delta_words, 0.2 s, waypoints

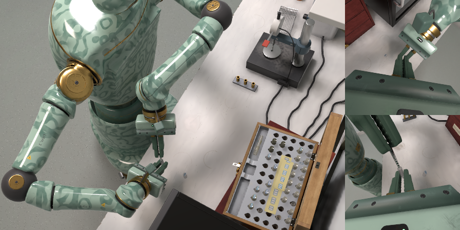R -155 1221 445, 41 58 71, 87 1 -50, 9. L -153 1129 449, -1 82 -58, -100 0 1, 4. Camera 1301, -9 89 45, 100 10 0

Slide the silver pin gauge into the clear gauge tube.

R right 0 close 9 L right 1 down 6 close 4
